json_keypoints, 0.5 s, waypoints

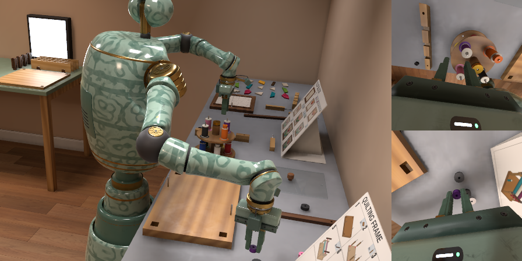R 156 -680 80, 0 0 -100, 67 -74 0, 19. L 447 46 188, 0 1 -100, -63 -77 0, 36. Base. Camera -404 -1430 778, 40 83 -38, 91 -41 6
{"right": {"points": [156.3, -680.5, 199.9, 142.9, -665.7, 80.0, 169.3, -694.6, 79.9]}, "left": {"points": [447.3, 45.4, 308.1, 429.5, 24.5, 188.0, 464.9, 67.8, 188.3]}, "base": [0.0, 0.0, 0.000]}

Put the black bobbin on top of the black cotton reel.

{"right": {"points": [206.0, -589.4, 254.4, 193.7, -577.1, 134.4, 217.2, -602.3, 134.4]}, "left": {"points": [451.4, 162.5, 272.3, 433.7, 141.5, 152.2, 467.7, 185.9, 152.5]}, "base": [-0.1, -0.2, 0.000]}
